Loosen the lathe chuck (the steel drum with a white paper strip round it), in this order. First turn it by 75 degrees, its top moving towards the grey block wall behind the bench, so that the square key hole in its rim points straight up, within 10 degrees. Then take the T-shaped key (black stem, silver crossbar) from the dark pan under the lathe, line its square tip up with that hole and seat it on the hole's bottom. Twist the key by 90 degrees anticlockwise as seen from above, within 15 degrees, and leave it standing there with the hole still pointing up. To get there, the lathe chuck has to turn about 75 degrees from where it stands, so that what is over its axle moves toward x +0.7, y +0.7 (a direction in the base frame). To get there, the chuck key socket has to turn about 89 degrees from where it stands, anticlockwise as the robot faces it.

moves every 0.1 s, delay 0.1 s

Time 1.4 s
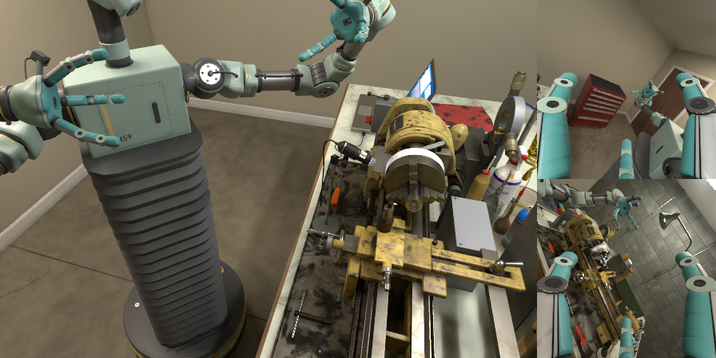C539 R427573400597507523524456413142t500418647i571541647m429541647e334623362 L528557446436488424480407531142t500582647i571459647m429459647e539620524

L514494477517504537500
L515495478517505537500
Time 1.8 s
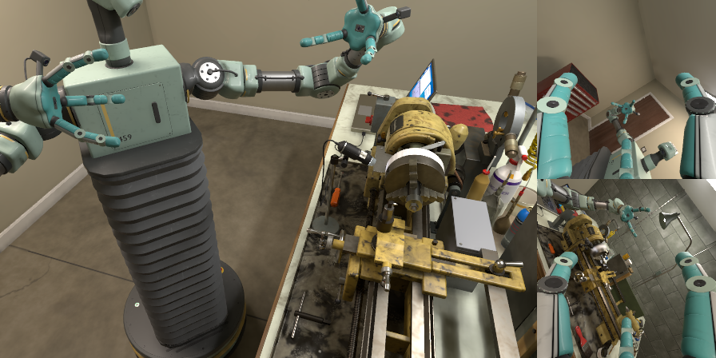C539 R428573400597507523524456413142t500418647i571541647m429541647e334623362 L534555438440476424526404510142t500582647i571459647m429459647e540620522

L514497478517506536500
L514498478517507536500
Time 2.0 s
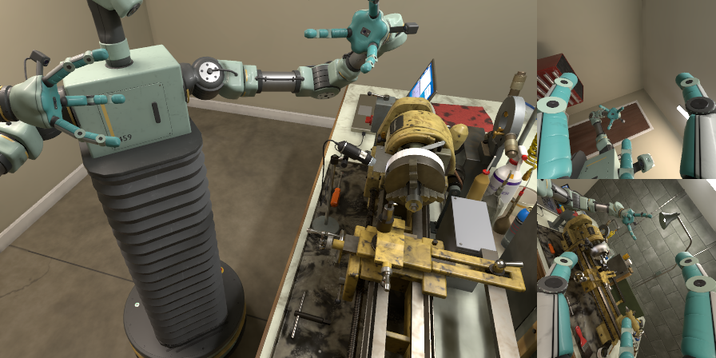C539 R428573400597507523524456413142t500418647i571541647m429541647e334623362 L537555434444471423547412499142t500582647i571459647m429459647e540620521

L514499478517507537500
L514499477517507537500
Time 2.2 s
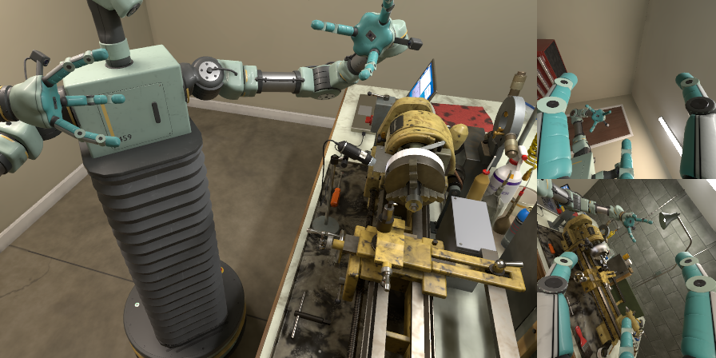C539 R427573400597507523524456413142t500418647i571541647m429541647e334623362 L540554430447466422565425488142t500582647i571459647m429459647e541620519

L513500477516507537500
L512500477516508537500
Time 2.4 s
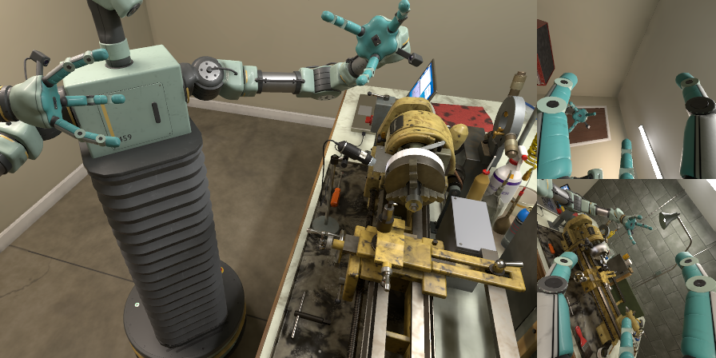C539 R428573400597507523524456413142t500418647i571541647m429541647e334623362 L543554425452463421580444478142t500582647i571459647m429459647e541620518

L511501478516508537500
L511502477515509537500
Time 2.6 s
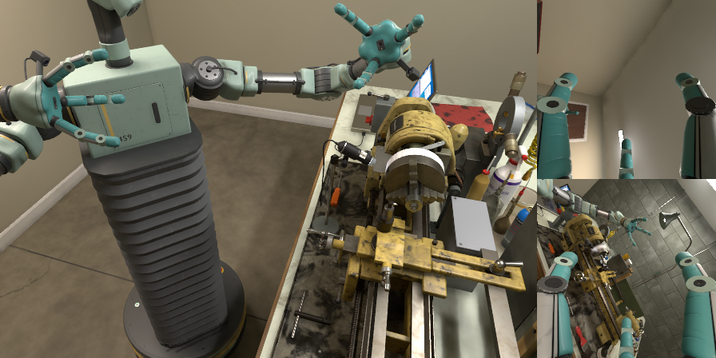C539 R428573400597507523524456413142t500418647i571541647m429541647e334623362 L546555421456460419589466469142t500582647i571459647m429459647e541620517

L511503477515509537500
L510503476514509537500
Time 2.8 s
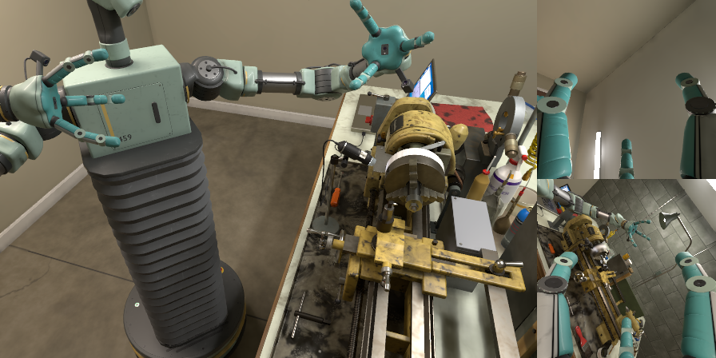C539 R427573400597507523524456413142t500418647i571541647m429541647e334623362 L548555417461458418592490461142t500582647i571459647m429459647e541619515

L510503476514509537500
L509504475513509538500
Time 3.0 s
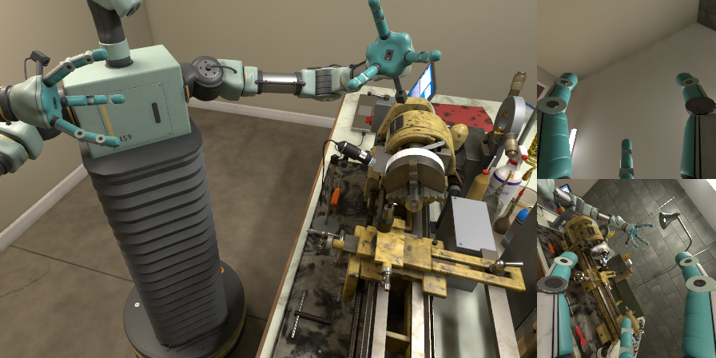C539 R428573400597507523524456413142t500418647i571541647m429541647e334623362 L551556412466457416589514456142t500582647i571459647m429459647e542619514

L508505475513509538500
L507506474512508538500
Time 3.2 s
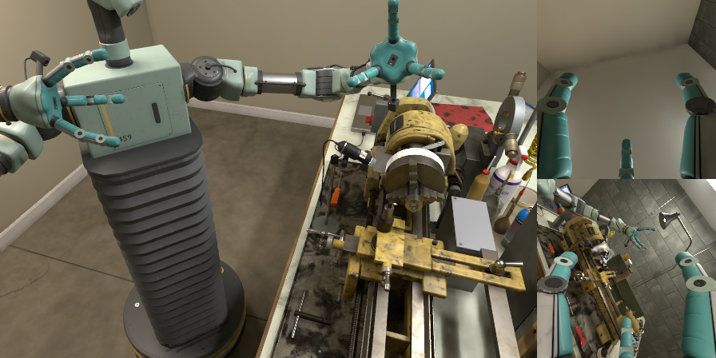C539 R428573400597507523524456413142t500418647i571541647m429541647e334623362 L553557407471456415580538454142t500582647i571459647m429459647e542618512

L506507474512508538500
L506508473511507539500
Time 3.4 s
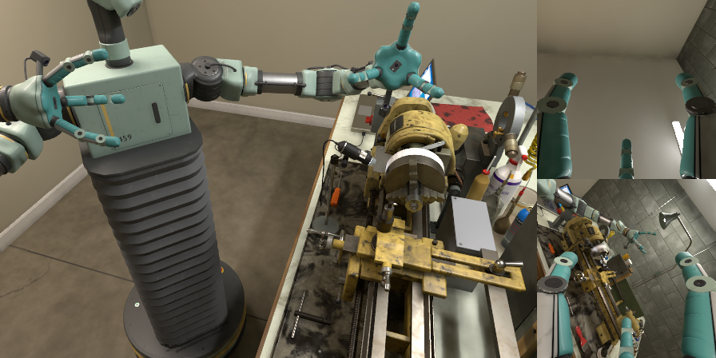C539 R427573400597507523524456413142t500418647i571541647m429541647e334623362 L555559402477457413566559453142t500582647i571459647m429459647e542618511

L506509472511506539500
L505510471510505540500
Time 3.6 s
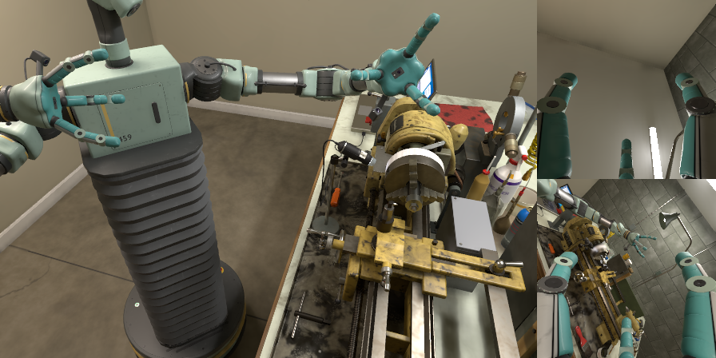C539 R427573400597507523524456413142t500418647i571541647m429541647e334623362 L556561397484458411548576456142t500582647i571459647m429459647e543616509

L506513470510503540500
L506516468510499540500
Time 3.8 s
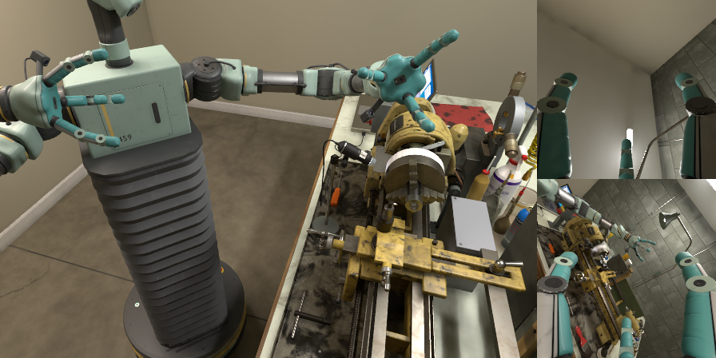C539 R428573400597507523524456413142t500418647i571541647m429541647e334623362 L558563392492460409526588459142t500582647i571459647m429459647e543614507

L510522469510491533500
L515528474511482523500
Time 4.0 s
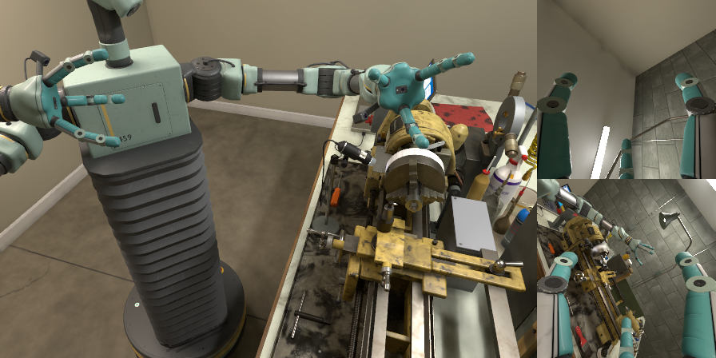C539 R428573400597507523524456413142t500418647i571541647m429541647e334623362 L560567386503465406507594466142t500582647i571459647m429459647e543611506

L522533483514475510500
L527533496518471497500e499471499
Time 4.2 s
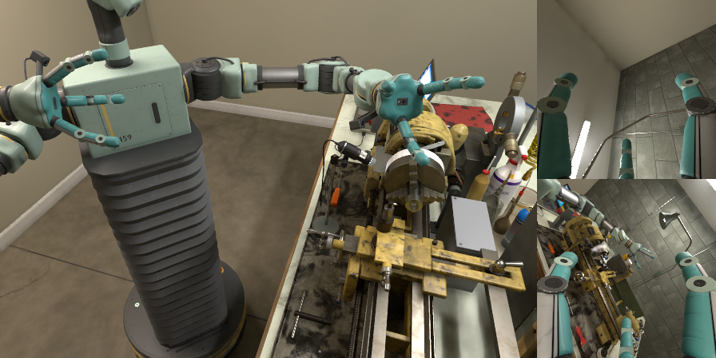C539 R427573400597507523524456413142t500418647i571541647m429541647e334623362 L564573381519473405502596473142t500582647i571459647m429459647e543606505

L529532506521471486500
L530531514524473480500
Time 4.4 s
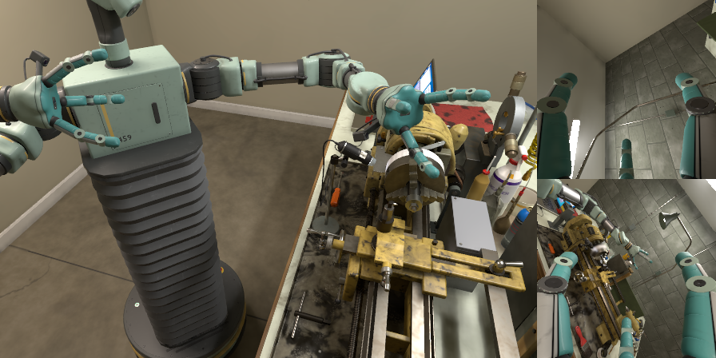C539 R427573400597507523524456413142t500418647i571541647m429541647e335623362 L570579382534483408512598486142t500582647i571459647m429459647e543601506

L529528518526476478500
L528526522528478479500
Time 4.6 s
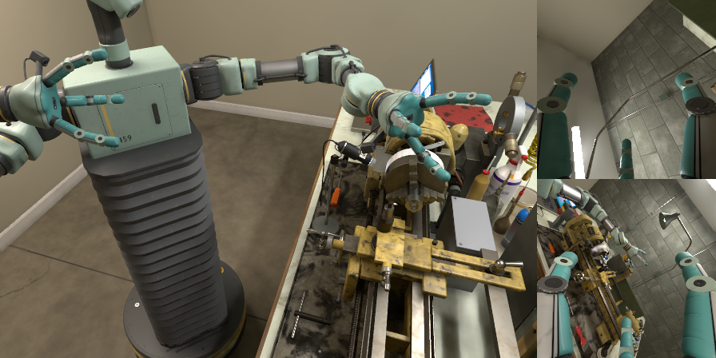C539 R427573400597507523524456413142t500418647i571541647m429541647e335623362 L576585385547491412526597504142t500582647i571459647m429459647e543599507

L527525524530480479500
L526525527532482481500
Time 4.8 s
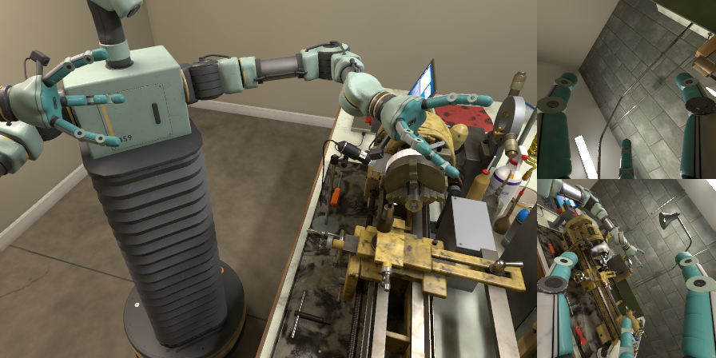C539 R427573400597507523524456413142t500418647i571541647m429541647e335623362 L581590389557500418536590525142t500582647i571459647m429459647e542597508

L524524529534484482500
L523524532535485484500
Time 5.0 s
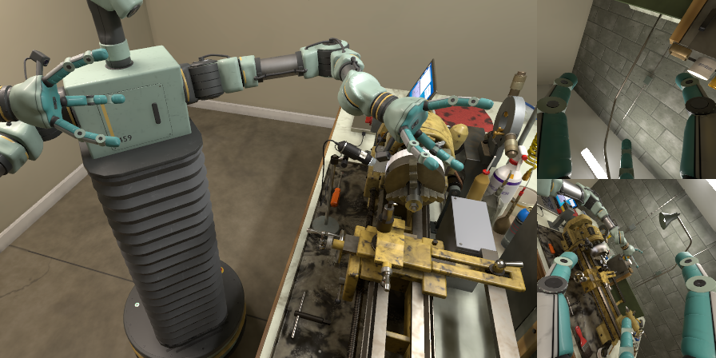C539 R427573400597507523524456413142t500418647i571541647m429541647e335623362 L586595394566509425542578546142t500582647i571459647m429459647e542595509

L521524534537487486500
L519524536538488489500e498487500
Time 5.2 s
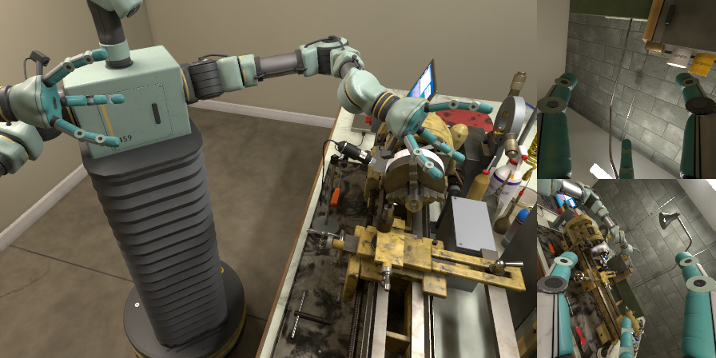C539 R427573400597507523524456413142t500418647i571541647m429541647e335623362 L591600401573518434544562565142t500582647i571459647m429459647e542594510

L515523538539490492500
L512522539540492495500
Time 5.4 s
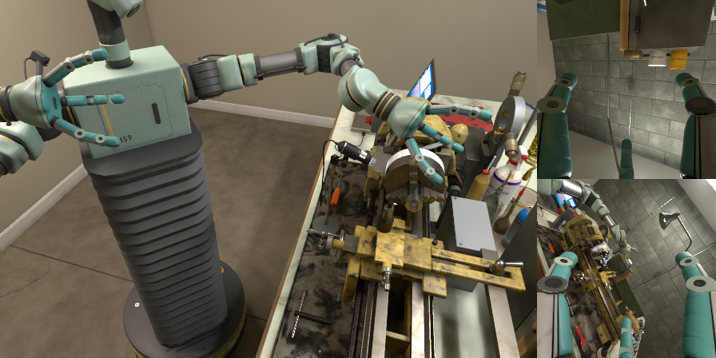C539 R428573400597507523524456413142t500418647i571541647m429541647e335623362 L594605407578529444542542581142t500582647i571459647m429459647e541592511

L508522541541494499500
L503520542541496503500
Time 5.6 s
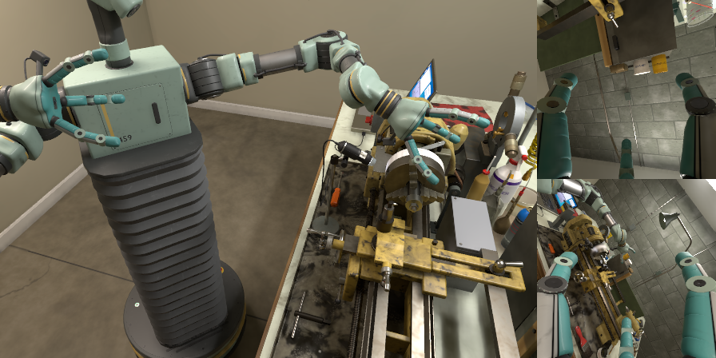C539 R427573400597507523524456413142t500418647i571541647m429541647e335623362 L596609415581540456539520590142t500582647i571459647m429459647e541591511

L498518543541498506500
L493514544540499509500
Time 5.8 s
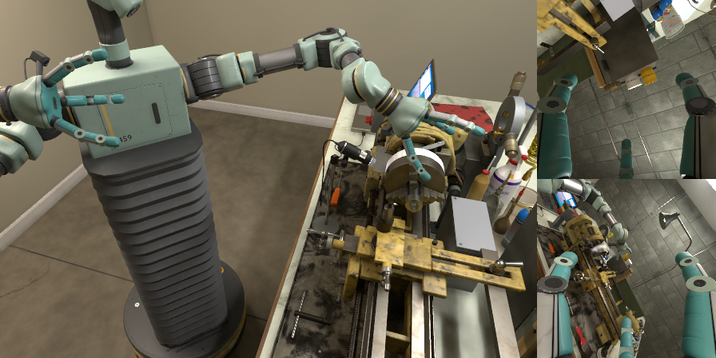C539 R427573400597507523524456413142t500418647i571541647m429541647e335623362 L597613423580552469537498593142t500582647i571459647m429459647e541589511

L490511541536500511500
L488506535530501511500
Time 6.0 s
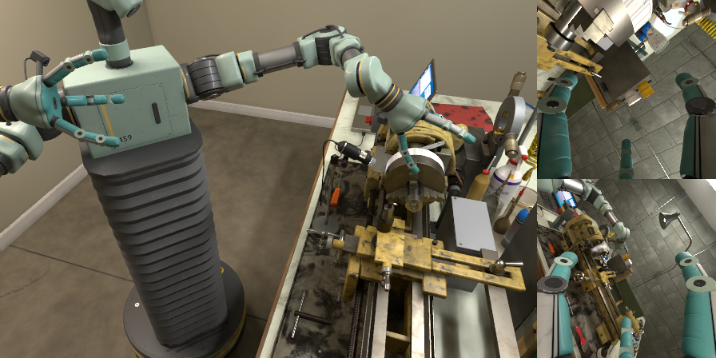C539 R427573400597507523524456413142t500418647i571541647m429541647e335623362 L595616431576562482538478590142t500582647i571459647m429459647e540587511

L489503525522501509500e498487493
Le498488494
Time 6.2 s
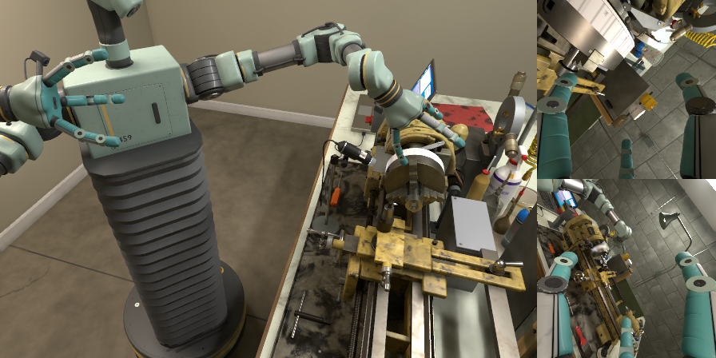C539 R427573400597507523524456413142t500418647i571541647m429541647e335623362 L593618436572569492541467585142t500582647i571459647m429459647e540585511

L496499505
L498499501501499501500
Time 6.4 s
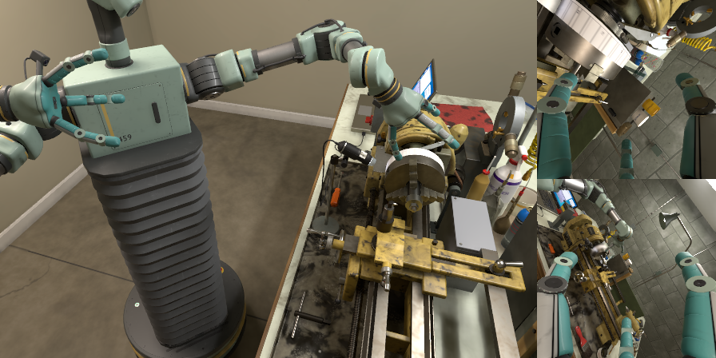C539 R427573400597507523524456413142t500418647i571541647m429541647e334623362 L593618438571570495542465584142t500582647i571459647m429459647e540584510

hold
hold
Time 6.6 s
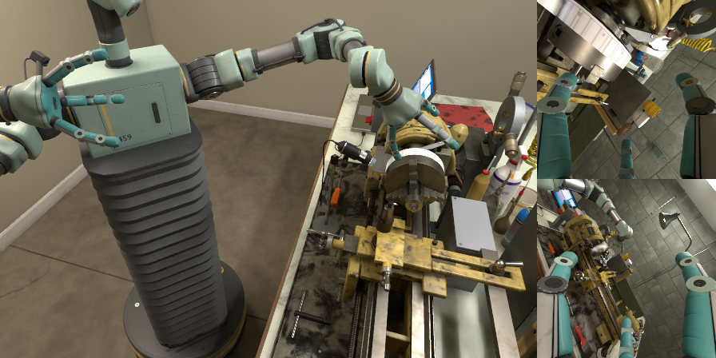C539 R427573400597507523524456413142t500418647i571541647m429541647e334623362 L593618438570571495541465584142t500582647i571459647m429459647e540583510

L498498501
L500502501
L504511501
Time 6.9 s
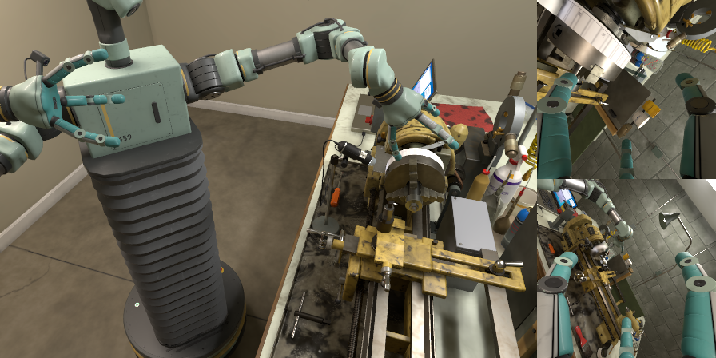C539 R427573400597507523524456413142t500418647i571541647m429541647e334623362 L593618438570571495541465584142t500582647i571459647m429459647e540583510

L508519500
L511522500
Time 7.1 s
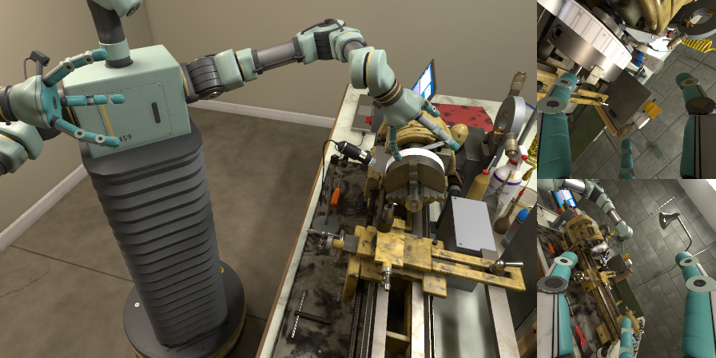C539 R427573400597507523524456413142t500418647i571541647m429541647e334623362 L594620438571571495541465584142t500582647i571459647m429459647e540585510

L513516498
L514506497
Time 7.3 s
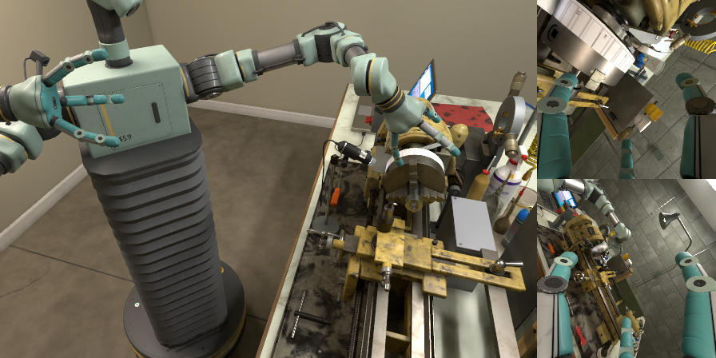C539 R427573400597507523524456413142t500418647i571541647m429541647e334623362 L596625437570571495541465584142t500582647i571459647m429459647e541587509

L515497496
L515492496
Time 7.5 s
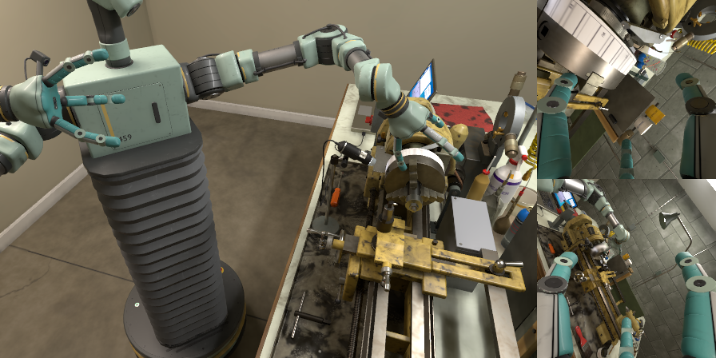C539 R428573400597507523524456413142t500418647i571541647m429541647e334623362 L599626437570571495541465584142t500582647i571459647m429459647e541587508

L515492495
L517493495i494502503
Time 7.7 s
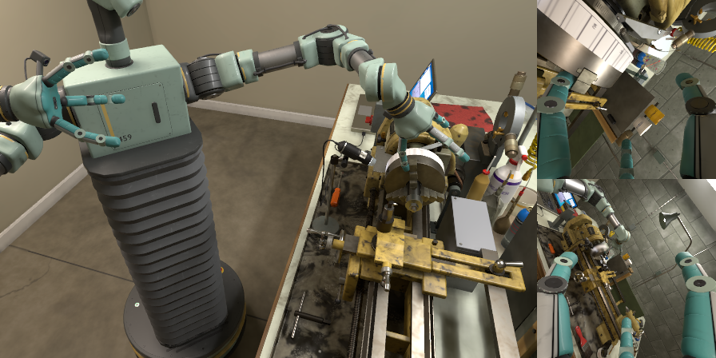C539 R427573400597507523524456413142t500418647i571541647m429541647e334623362 L602625436570571495542465584142t500582647i578456643m429459647e541586506

L518495494i489504505
L519497494499500498500i487505506
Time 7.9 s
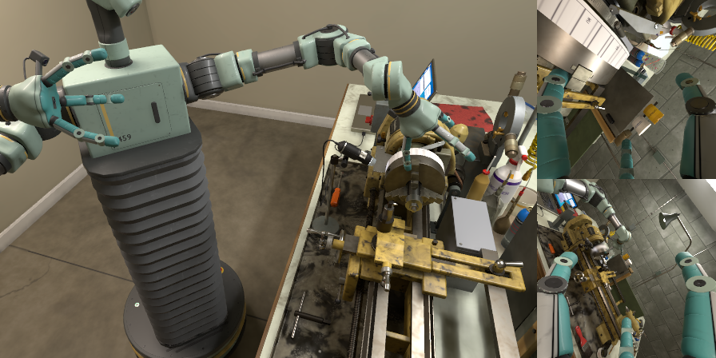C539 R427573400597507523524456413142t500418647i571541647m429541647e334623362 L604624435570571495542465584142t500582647i580456642m429459647e541586504

L519500495i485505506
L519502495i485505506
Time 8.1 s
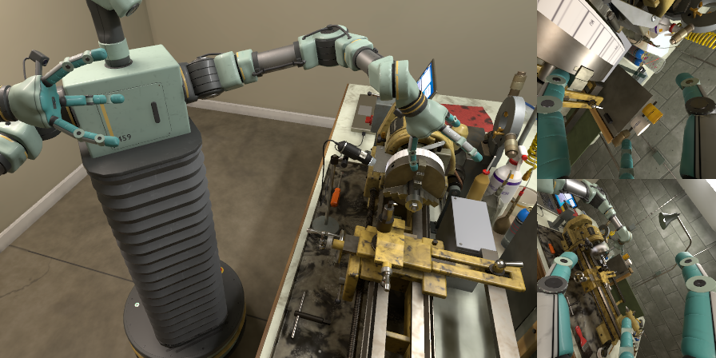C539 R427573400597507523524456413142t500418647i571541647m429541647e334623362 L608624434570571495542465584142t500582647i578457644m429459647e541586502

L518504496i486505506
L516505496i488504505
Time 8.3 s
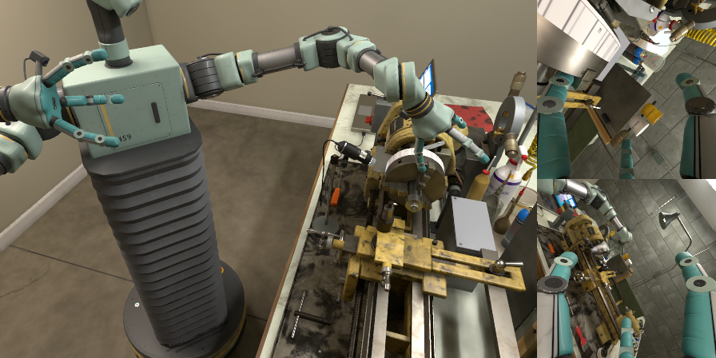C539 R427573400597507523524456413142t500418647i571541647m429541647e334623362 L611625433570571495542465584142t500582647i572458646m429459647e541586500

L513505497
L510505497i493503502
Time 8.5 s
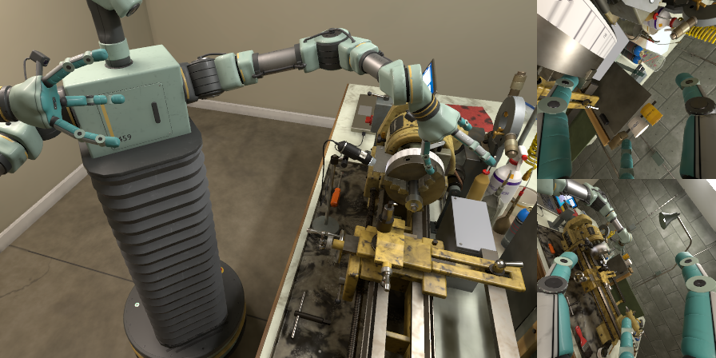C539 R427573400597507523524456413142t500418647i571541647m429541647e334623362 L614626432570571495541465584142t500582647i567460648m429459647e541587498

L508505498i495502501
L507505498i498501501
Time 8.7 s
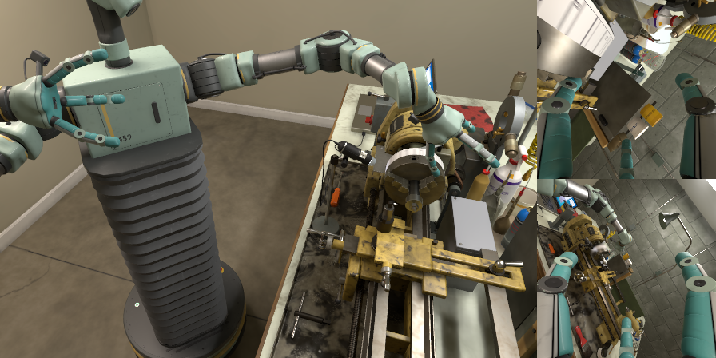C539 R427573400597507523524456413142t500418647i571541647m429541647e334623362 L616627431571571495541465584142t500582647i565461649m429459647e541587497

L506505499i499500500
Li501500500
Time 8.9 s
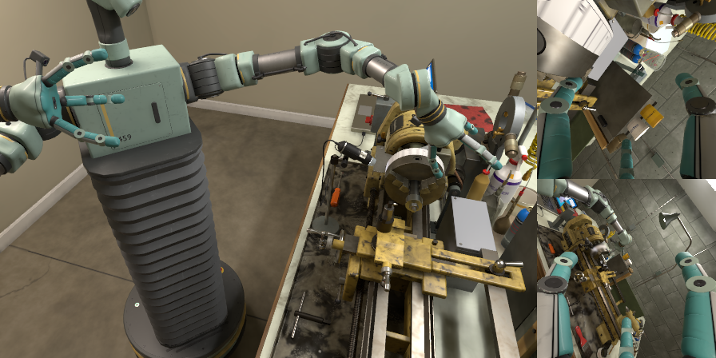C539 R427573400597507523524456413142t500418647i571541647m429541647e334623362 L618628431571571495541465584142t500582647i565461649m429459647e541588496

Li501500500
Li502500500
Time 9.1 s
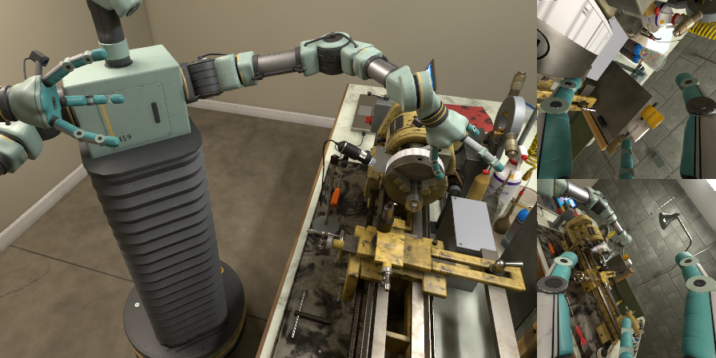C539 R427573400597507523524456413142t500418647i571541647m429541647e334623362 L618629431571571495541465584142t500582647i566460648m429459647e541588495

Li502500499
Li503499499
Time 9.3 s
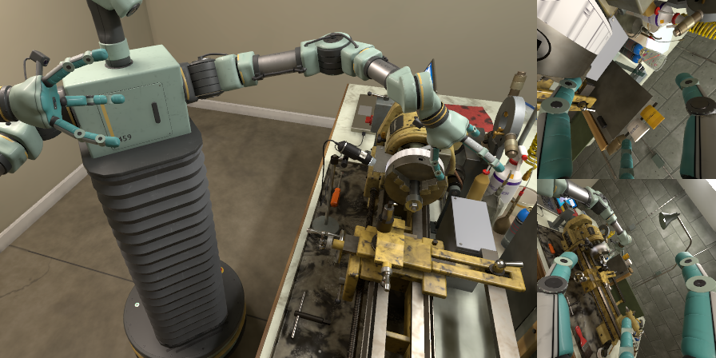C539 R427573400597507523524456413142t500418647i571541647m429541647e334623362 L618629431571571495541465584142t500582647i566461649m429459647e541588495

L495493499500500500500t500492500i497502498m507504500
L489480496t500488500i493505498m510506500
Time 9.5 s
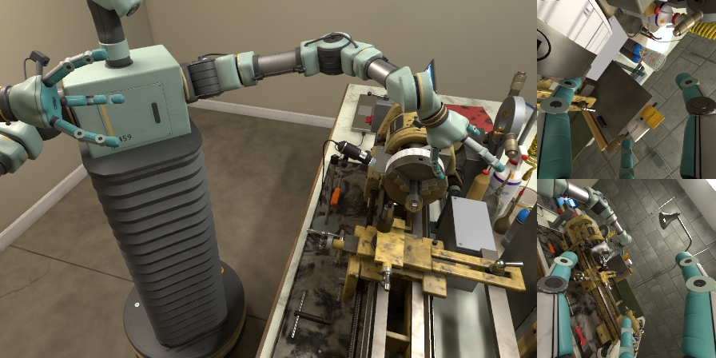C539 R427573400597507523524456413142t500418647i571541647m429541647e334623362 L618629431571571495541465584142t500581647i567460648m429459647e541588495

L477468490498499502500t500489500i493505499m510506500
L463463485495498505500t500492499i492505499m509505499e494479495
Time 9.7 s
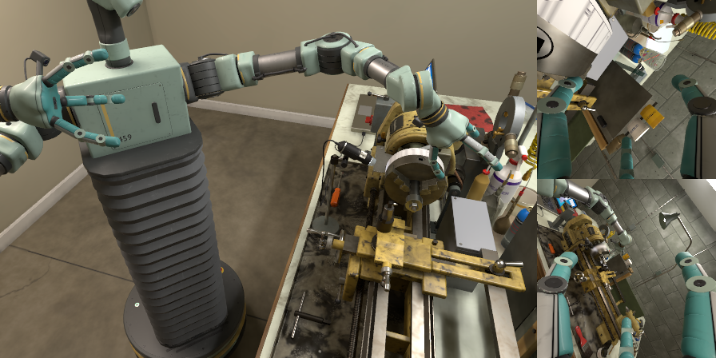C539 R428573400597507523524456413142t500418647i571541647m429541647e334623362 L617626430570571495541465584128t500572647i561464647m437464647e541586495

L450469481493497507500t500494500i490506500m510505500e494479494
L443481478492497508500t500495500i490506500m510506500e494481494
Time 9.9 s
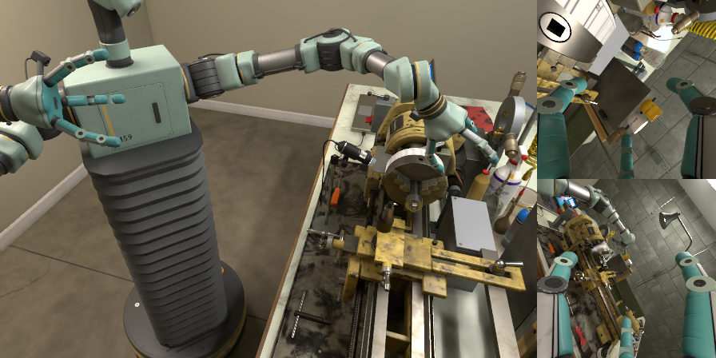C539 R428573400597507523524456413142t500418647i571541647m429541647e334623362 L610619427568573493541469586117t500567647i557467647m443467647e540582495

L440494475493497507500t500494500i490506500m510506500e495486491
L440505473494497507500t500493500i490506500m510506500e495488487
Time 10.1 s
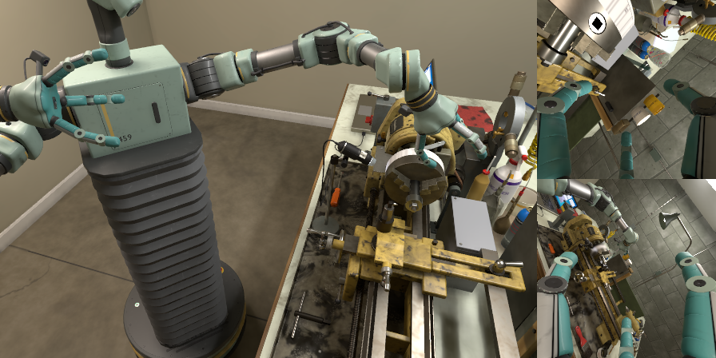C539 R427573400597507523524456413142t500418647i571541647m429541647e334623362 L600617423565575491541476588105t500564647i551471647m449471647e539579495

L441513472495498507500t500492500i490506500m510506500e495490483
L443519473496498507500t500492500i490506500m510506500
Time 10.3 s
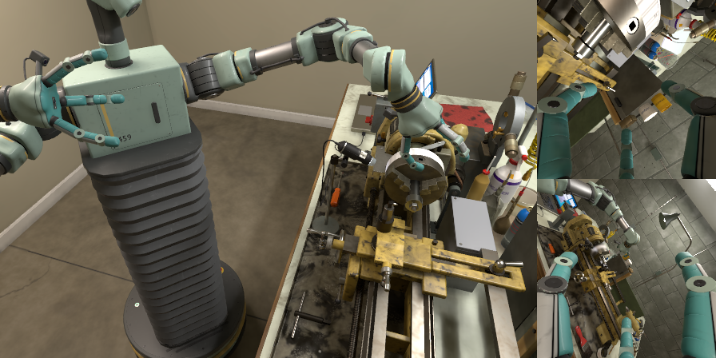C539 R427573400597507523524456413142t500418647i571541647m429541647e334623362 L589618417562577489540480589092t500559647i545474647m455474647e538577493

L444523473496498506500t500491500i490506500m510506500
L445525474496498506500t500491500i489506500m510506500
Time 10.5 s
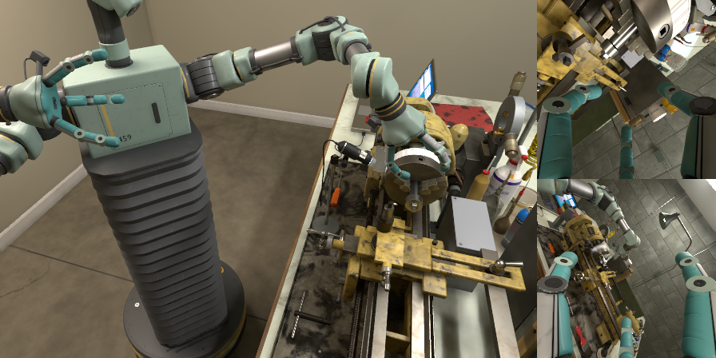C539 R427573400597507523524456413142t500418647i571541647m429541647e334623362 L579622412559580488540484590080t500554647i539478647m461478647e537576489

L447529475496498505500t500491500i489506500m511506500
L449533475496498506500t500488500i495503500m505503500
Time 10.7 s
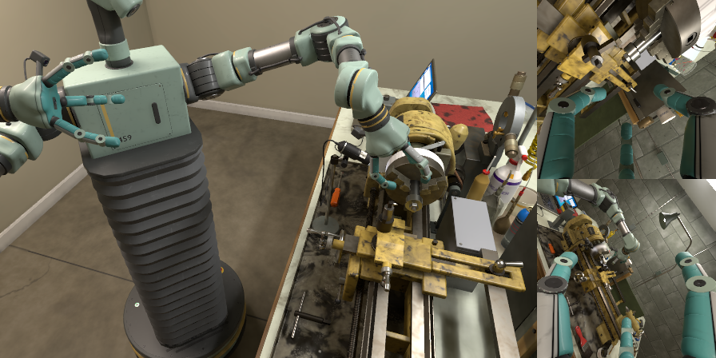C539 R427573400597507523524456413142t500418647i571541647m429541647e335623362 L570627407557581486539488591066t500548647i532481647m467481647e536576485

L451536476496498505500t500488500i495503500m505503500
L453539476496498506500t500488500
